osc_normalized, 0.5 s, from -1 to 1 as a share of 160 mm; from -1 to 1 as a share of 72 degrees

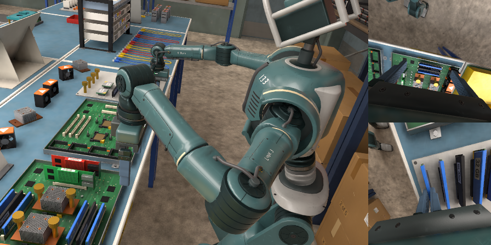R 616 -340 30, 0 1 -100, 97 25 0, 6. L 351 408 219, 1 0 -100, -26 97 0, 110. Base. Camera 89 929 679, 24 -83 -50, -93 -34 12

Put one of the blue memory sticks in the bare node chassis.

[-0.030, 0.131, 0.177, 0.000, 0.000, 0.000, 0.99, 0.000, 0.000, 0.000, 0.000, 0.000, 0.000, -1.00, 0.000, 0.000, 0.000]
